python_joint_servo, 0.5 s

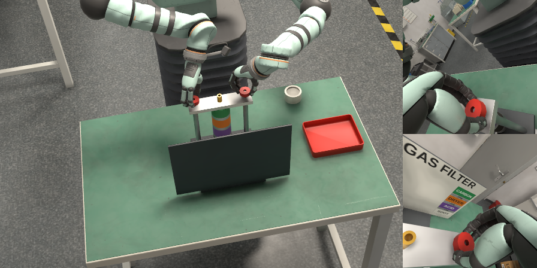R joints 103 39 -97 106 103 -107 160, 479 -80 227, 0 0 -100, 81 -59 0, 26, tips 13 21 104, 18 59 105, 3 59 105. L joints 72 32 -49 69 147 -119 -40, 479 71 227, 0 0 -100, 64 76 0, 25, tips 13 -21 104, 18 -58 105, 3 -58 105. Torso joints 343. Base. Camera 1727 -169 1479, -66 5 -75, 17 98 -8
right.servo_j([1.799, 0.675, -1.688, 1.843, 1.803, -1.870, 2.799])
right.gripper.move(0.026)
right.move_thumb(0.013, 0.021, 0.104)
right.move_index(0.018, 0.059, 0.105)
right.move_middle(0.003, 0.059, 0.105)
left.servo_j([1.249, 0.566, -0.853, 1.209, 2.565, -2.075, -0.694])
left.gripper.move(0.025)
left.move_thumb(0.013, -0.021, 0.104)
left.move_index(0.018, -0.058, 0.105)
left.move_middle(0.003, -0.058, 0.105)
torso.move(0.343)
base.move(0.000, 0.000, 0.000)

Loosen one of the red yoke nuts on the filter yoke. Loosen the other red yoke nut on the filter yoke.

right.servo_j([1.569, 0.936, -1.476, 2.016, 1.366, -1.365, 1.762])
right.gripper.move(0.009)
right.move_thumb(0.014, 0.037, 0.099)
right.move_index(0.018, 0.047, 0.102)
right.move_middle(0.004, 0.054, 0.103)
left.servo_j([1.088, 0.760, -0.788, 1.663, 1.992, -1.497, -0.020])
left.gripper.move(0.009)
left.move_thumb(0.014, -0.039, 0.099)
left.move_index(0.017, -0.048, 0.103)
left.move_middle(0.003, -0.051, 0.103)
torso.move(0.340)
